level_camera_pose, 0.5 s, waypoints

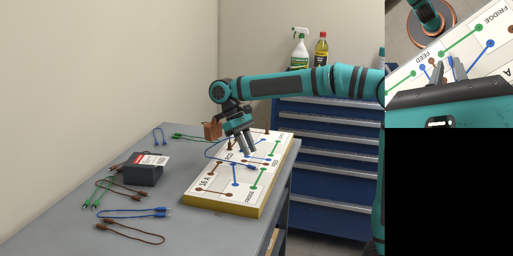R 190 593 1343, 39 86 -34, -69 3 -72, 26. Base. Camera 703, 0 35 94, 100 1 0
R547648586539586466431503428026 B500500500

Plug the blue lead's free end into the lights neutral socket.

R548661585536587467433500426026
